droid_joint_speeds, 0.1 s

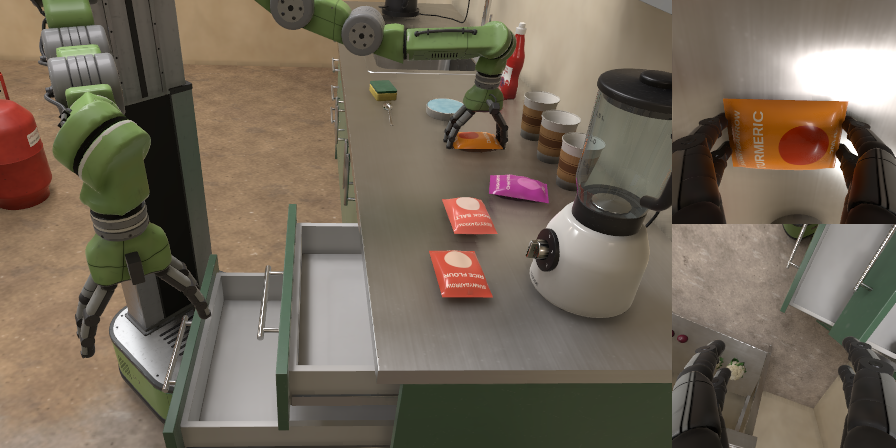R joints 21 46 33 26 132 132 39, 641 -413 1007, 0 0 -100, 31 95 0, 126, tips 18 -74 147, 18 74 147, -18 74 147, -18 -74 147. L joints 35 56 5 35 40 -118 51, 581 550 927, 0 0 -100, -69 -72 0, 121, tips 18 70 147, 18 -67 147, -18 -67 147, -18 69 147. Torso joints 745. Camera 1154 -616 1515, -55 61 -57, 73 68 3

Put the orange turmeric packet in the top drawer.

[0.00, -0.01, 0.01, 0.00, 0.00, 0.01, -0.01, 0.00, 0.000, 0.000, 0.000, 0.000, 0.000, 0.000, 0.000, 0.000, 0.000, 0.000, 0.000, 0.000, -0.01, -0.23, 0.34, 0.21, 0.19, -0.39, 0.15, 0.16, 0.000, 0.000, 0.000, 0.000, 0.000, 0.000, 0.000, 0.000, 0.000, 0.000, 0.000, 0.000, 0.000]
